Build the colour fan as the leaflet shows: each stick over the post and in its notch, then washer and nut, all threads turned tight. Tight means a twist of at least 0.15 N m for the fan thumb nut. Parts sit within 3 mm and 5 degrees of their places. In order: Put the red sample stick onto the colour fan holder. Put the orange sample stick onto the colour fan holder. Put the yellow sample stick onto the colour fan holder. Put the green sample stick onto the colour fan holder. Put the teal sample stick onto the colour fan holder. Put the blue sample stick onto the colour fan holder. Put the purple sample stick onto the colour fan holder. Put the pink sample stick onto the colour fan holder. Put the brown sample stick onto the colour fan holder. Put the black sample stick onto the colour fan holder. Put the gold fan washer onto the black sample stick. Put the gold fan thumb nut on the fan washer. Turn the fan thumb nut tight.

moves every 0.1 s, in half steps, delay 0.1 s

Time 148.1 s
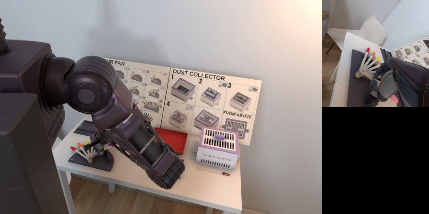C534 R444676426503600500439502579000t515529590i516546592m506536555r492533550l483532546e506628363

R498512500
R498514498
R498510498
R498508500
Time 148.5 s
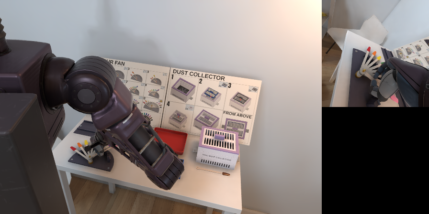C534 R444678426503600500439502579000t515529590i516546592m506536555r492533550l483532546e506628362

hold
R498502500
hold
hold
Rt500503499i500497499l499500500
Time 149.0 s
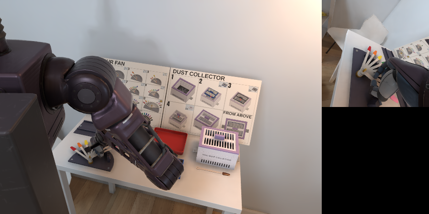C534 R444679426503600500439502579000t515529590i516546592m506536555r492533550l483532546e506628362

Rt499500500i500499500l500500501
Rt500498500i500502500l501500500
Rt500495500i499505500l501500500
Rt500494500i499508500m500500502r500500502l500500501
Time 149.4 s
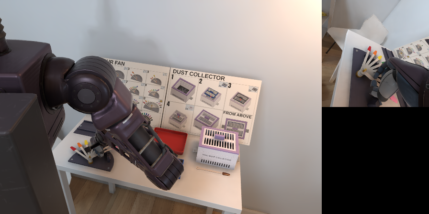C534 R444679426503600500439502579000t514528591i516546592m506536555r492534549l483532546e506628362

Rt500497500m500500504
Rm499500505r500501504l500501503
Rt500501500m499500505
R500494500r500501503l500501502
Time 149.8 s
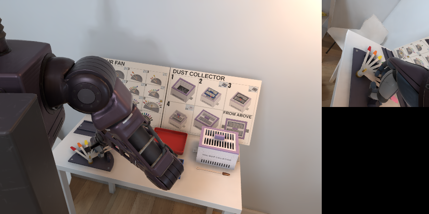C534 R444679426503600500439502579008t514524591i515553592m505536559r492534552l482532548e506628362

R500480500502500500500m500500502r500500502
R512468500504498497500l500500501
R534462497505494495500m500501501
R564470493507488493500r500500501
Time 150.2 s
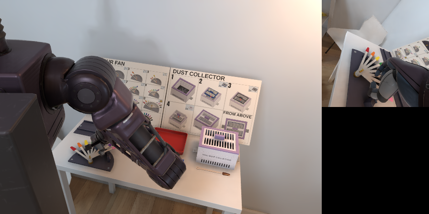C534 R445675426504600502438501579007t514525591i515554592m505536561r492534555l482533550e507627362

R592484491510484490500
R610496490512482487500
R618500488516480487500
R618500488516478487500
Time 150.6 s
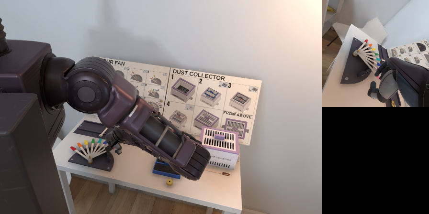C534 R467672424511599511429500570008t514525591i515554592m505537562r492534555l482533550e526611359

R616500488518478486500
R616500488518478486500
R618502488518478488500
R618502488520476488500
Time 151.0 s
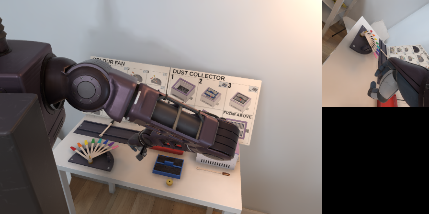C534 R488672422516596523420499560008t514525591i515554592m505537562r492534555l482533550e535596358

R618502488520476490500
R616500486520476490500
R618500488520478490500
R618502488521478492500
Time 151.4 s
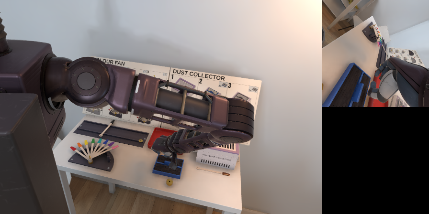C534 R514672420517590541410497544008t514525591i515554592m505537562r492534555l482533550e541579356

R618502488521478492500
R620502489521480494500
R618506488519480494500
R608518490517482494500
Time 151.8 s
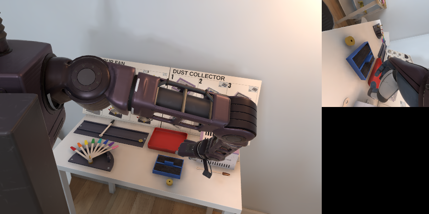C534 R538672419514582556405496531008t514525591i515554592m505537562r492534555l482533550e541581355

R588538490515486495500
R558550492512490498500
R526550497506494499500
R504536501502496498500
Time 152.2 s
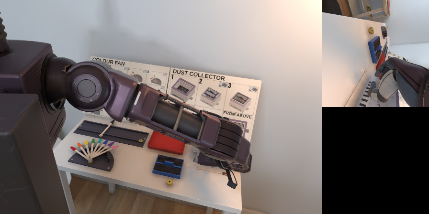C534 R551680417510577563403495522008t514525591i515554592m505537562r492534555l482533550e534598358

hold
hold
hold
hold
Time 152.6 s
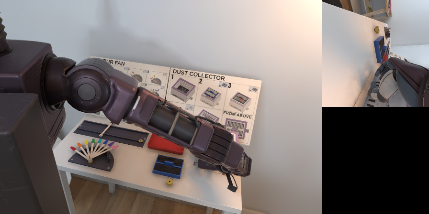C534 R551682417510577563402496521008t514525591i515554592m505537562r492534555l482533550e533601359

R498500500
hold
R498502502
R499502504502502502500
R498504502
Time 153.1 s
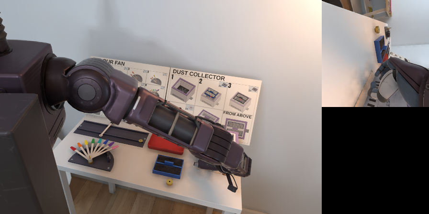C534 R551683418510577563402496521008t514525591i515554592m505537562r492534555l482533550e532602360

R498506500
R496506501
R496506501
R498506500
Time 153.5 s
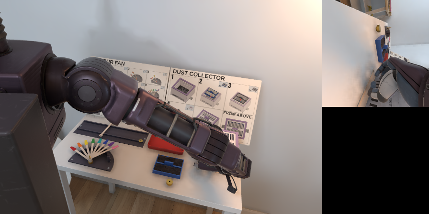C534 R551684418510576564403495522008t514525591i515554592m505537562r492534555l482533550e531604361

R498504500
R498504500
R496504499
R498498500
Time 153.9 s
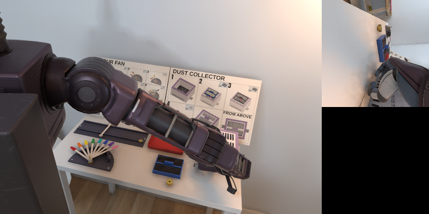C534 R551685418510576564403495522007t514525590i515554592m505537562r492534555l482533550e530605363

hold
R498498500t502500501
hold
hold
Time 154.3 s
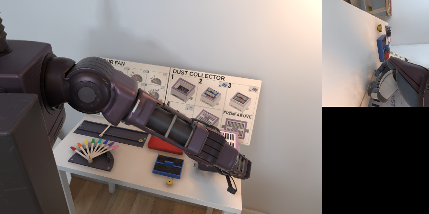C534 R552685418510576564403495522007t514526590i515554592m505537562r492534555l482533550e530605362

hold
hold
R490500492500498498500t502499501
R484500481
R480502471
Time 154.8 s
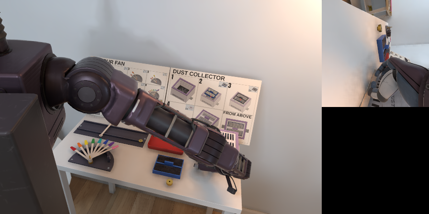C534 R551685418511576564403495522007t514525590i515554592m505537562r492534555l482533550e530605362

R480502471
R483502479
hold
hold
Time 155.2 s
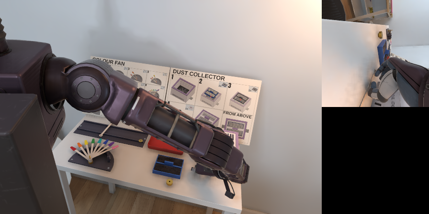C534 R548685413511576564402496521007t514525590i515554592m505537562r492534555l482533550e532601356

hold
R498492500498502500500
R498486500496508501500t503499501
R498484500490522502500t503499500
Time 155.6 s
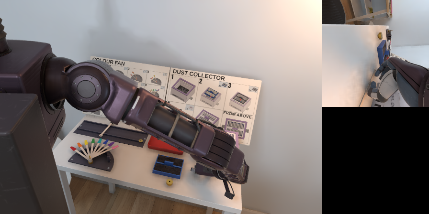C534 R548685412511577563403496522008t515525591i515554592m505537562r492534555l482533550e533601355

R498490498483538506500t500500499
R498494500477552509500t498501499
R498496500474564512500
R498496502475568515500
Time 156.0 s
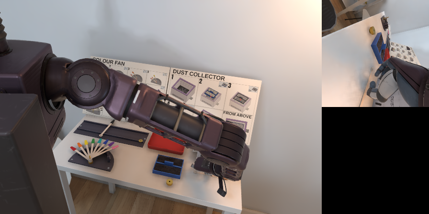C534 R549683412525586545416496554008t515525590i515554592m505537562r492534555l482533550e537591350

R500496502475570517500
R502498502478568521500
R502498502480570522500
R502498502485570526500
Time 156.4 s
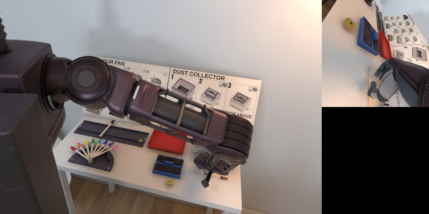C534 R549683411528594521445498583007t515525590i515554592m505537562r492534555l482533550e539587350

R504496501487570527500
R506498499492568528500
R506498499494568530500
R505500497497562527500
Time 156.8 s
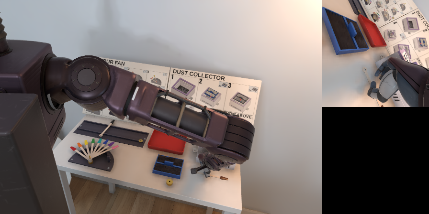C534 R550683411512599501495499600007t515525590i515554592m505537562r492534555l482533550e538587347

R504498499499554523500
R502504498501536514500
R500510500502522508500
R500510500501510504500
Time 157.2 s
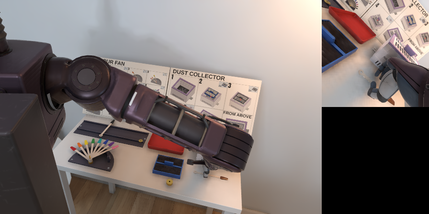C534 R551684410500600499523500597007t515525590i515554592m505537562r492534555l482533550e536591344

hold
hold
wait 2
R498502500
R496504501
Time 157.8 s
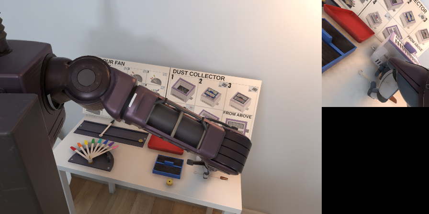C534 R551685410499600499524501597007t515525590i515554592m505537562r492534555l482533550e536592344

R496506499502500498500
R496506499
R498504498
R498504500
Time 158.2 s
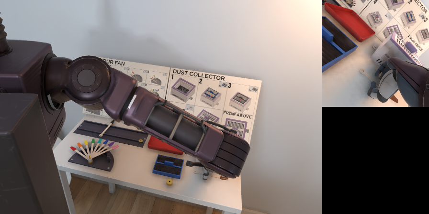C534 R551686410500600500524500597007t515525590i515554592m505537562r492534555l482533550e535594343

R498506500
R498506500
R498498500
hold
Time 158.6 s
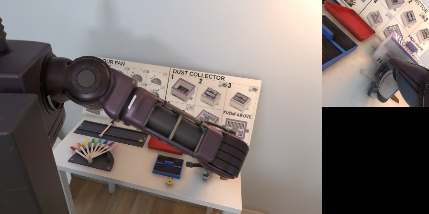C534 R551687410500600500524500597007t515525590i515553591m505537562r492534555l482533550e535594344

hold
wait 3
Rt500504500i501495500
hold
Ri500495500
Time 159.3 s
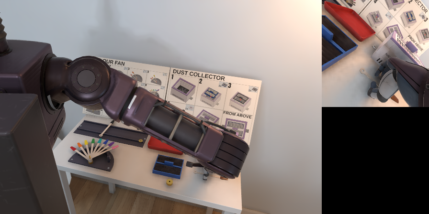C534 R551687410500600500524500597005t514527590i515552592m505537562r492534555l482533550e535594344

Rt500502500i500495500
Rt500502500i500495500
Rt500502500i501495500
Rt500503500i501496499
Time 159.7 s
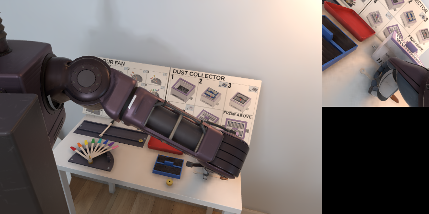C534 R551686410500600500524500597000t515529591i515546592m505537562r492534555l482533550e535594344

Rt500501499i500498498
R498502498t501504497i501496497m500500498r500500498l500501498
Rt501505497i501495497m500500497l501500498
Rt501506497r500500497
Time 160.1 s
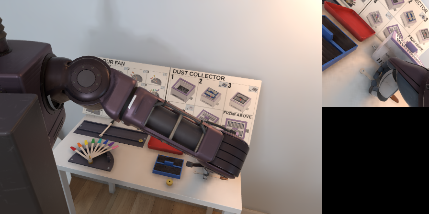C534 R551687410500600500524500597000t515529590i516545592m505537561r492534554l482533549e535594344

R496502501m500500497l501500498
Rr499500498l500500498
Rm500500497r499500498l500500498
hold
Rm500500497r500500498l500500498
hold
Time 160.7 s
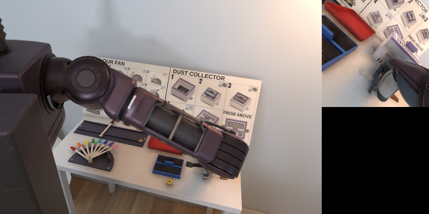C534 R551687410500600500524500597000t515529590i516545592m505537555r491534550l482533545e535594344

hold
Rm500500498r500501498l501499501
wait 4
Ri500496498
hold
hold
hold
R498496500
R498490500
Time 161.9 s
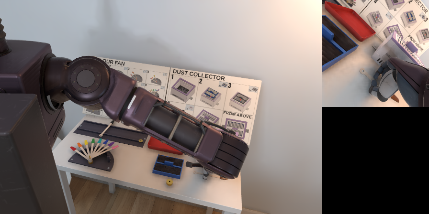C534 R551687410500600500524500597000t514529590i516546592m505537553r492535549l483532545e535594344

R498484500
R498480500
R498478500
R496480503
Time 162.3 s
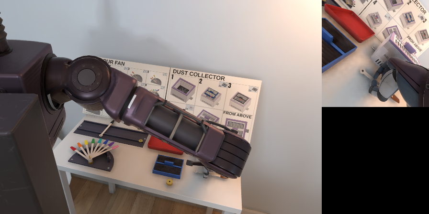C534 R551684410500600500524500597000t515529590i516546592m505537553r492535549l483532545e536591342

R496486503
hold
R498498500
hold
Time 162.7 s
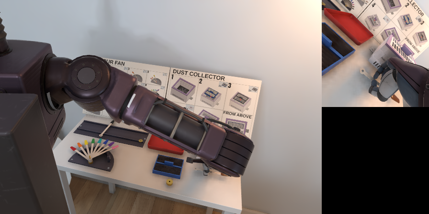C534 R551682410500600500524500597000t515529590i516546592m505537553r492535549l483532545e536590342

hold
R494482501500498500500
R486466501500496500500
R462454504500492500500
R436456507500488500500
R411468512502486500500
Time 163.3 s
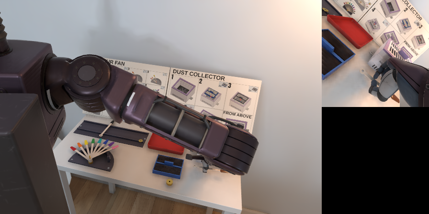C534 R546675411500600500521500598000t515529590i516546592m505537553r492535549l483532545e537586338

R395484516502484502500
R385494518502480502500
R383498516500478502500
R383500516500478502500
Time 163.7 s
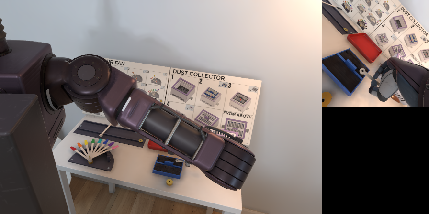C534 R526672413500600501509499600000t515529590i516546592m505537553r492535549l483532545e533593334

R383500516500478502500
R383500516502478502500
R385500516502478502500
R385500518500478502500
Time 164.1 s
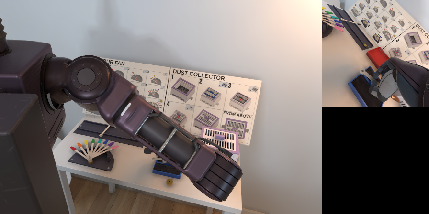C534 R504672416499600502494498600000t515529590i516546592m505537553r492535549l483532545e528603335

R385500516500478502500
R383500516500478502500
R385498516500478502500
R385498518500480502500
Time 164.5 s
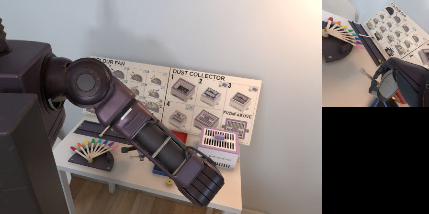C534 R481672419498600502480497598000t515529590i516546592m505537553r492535549l483532545e521614341

R385500516500480502500
R385500516500480502500
R391500514500482502500
R403500514500486502500
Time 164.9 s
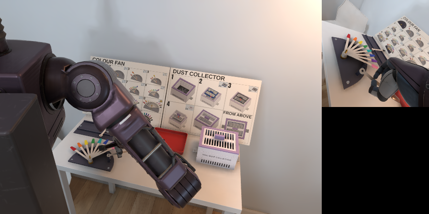C534 R459672422497600502467497594000t515529590i516546592m505537553r492535549l483532545e509626348

R421500512502490502500
R448506507500494502500
R474512501500496500500
R492510500
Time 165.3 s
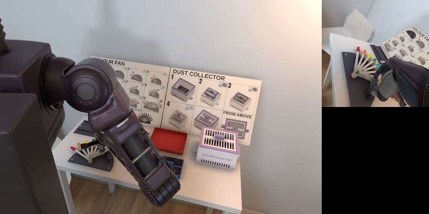C534 R446673424496600503461496592000t515529590i516546592m505537553r492535549l483532545e502631352

hold
hold
R498504500496502501500
R498506500494504501500
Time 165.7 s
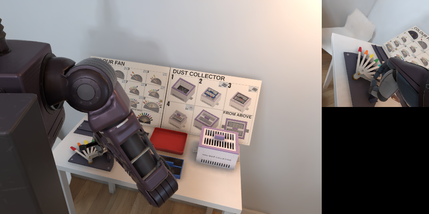C534 R445674424497600503461496592000t515529590i516546592m505537553r492535549l483532545e501631352

R498508500
R500508500
R498510500
R498512500500500498500
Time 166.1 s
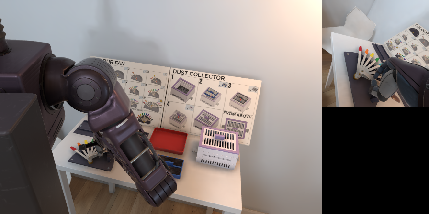C534 R445675424496600500462498593000t515529590i516546592m505537553r492535549l483532545e501631352

R498512500
R498510500
hold
R498504500
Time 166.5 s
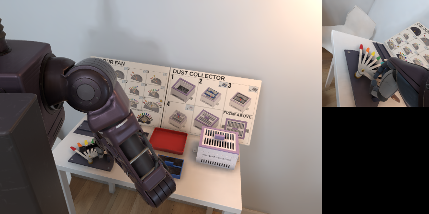C534 R445678424497600500462499593000t515529590i516546592m505537553r492535549l483532545e500631352

Re507498503
hold
hold
hold
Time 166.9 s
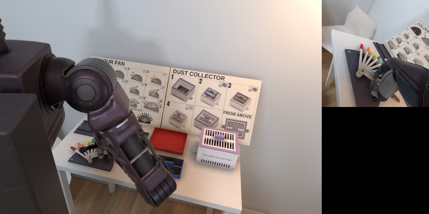C534 R445678424497600500462499593000t515529590i516546592m505537553r492535549l483532545e501631352

Rt501504498i501497498
Rt500501499i500499499
Rt500499500i500501500
Rt500496500i499503500
Rt500494501i499506500
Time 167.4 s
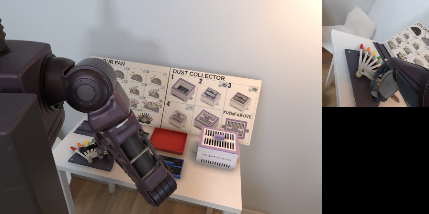C534 R445678424497600500462499593000t515529590i516546592m505537553r492535549l483532545e501631352

Rt500496500i499507500m500499504r500499503l500500502
Rt500499500m500500505l500500503
Rm500500505l500500502
R498498500m500500505r500500502l500500501
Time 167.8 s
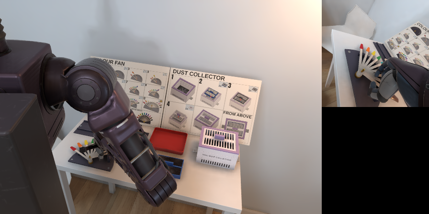C534 R445678424497600500462499593007t515525591i515553592m505536557r492534551l482532548e501631352

R498486500500498500500m500500504l500500501
R497476505500496500500m500500503r500500502
R495474527500486500500
R495482554500476498500m500500501r500500502l500501501
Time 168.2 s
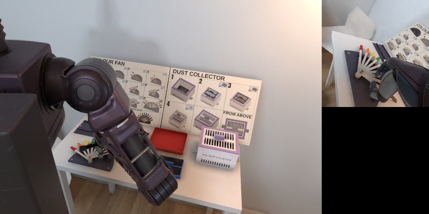C534 R445675424497600500460498592007t515525590i515554592m505536561r492534553l482532549e502631355

R491490586500460498500
R490496602500450498500r500500502
R490500612500442500500
R491500614500440500500
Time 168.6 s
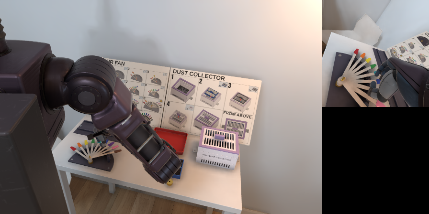C534 R444674441498600499437500578007t515525590i515554592m505536562r492534555l482533550e505626378

R491500616502438500500
R489502613502442500500
R491514594502452500500
R492528569502462500500
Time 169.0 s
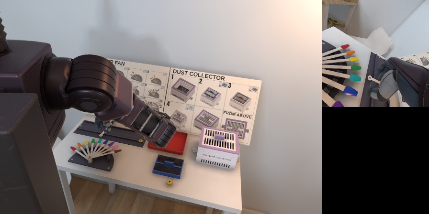C534 R442674460499600499414500551007t515525590i515554592m505536562r492534555l482533550e500619397

R495536536502476500500
R497532513504486499500
R498520500
hold
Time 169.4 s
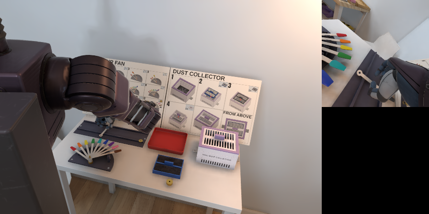C534 R441681470499600500406499533007t515525590i515554592m505536562r492534556l482533550e489617407

hold
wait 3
R500498498
hold
hold
